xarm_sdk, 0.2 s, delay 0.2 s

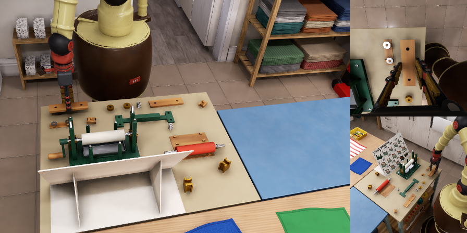R 264 -366 52, 0 0 -100, -93 38 0, 39. Base. Camera 1307 -782 1017, -53 51 -68, 62 78 11
arm.set_servo_cartesian([264.3, -365.5, 51.6, -179.9, -0.1, -112.3])
arm.set_gripper_position(251)
base.move(0.0, 0.0, 0.0)

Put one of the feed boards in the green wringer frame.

arm.set_servo_cartesian([333.1, -356.2, 116.0, -179.8, -0.2, -112.7])
arm.set_gripper_position(198)
base.move(-0.1, 0.0, 0.0)
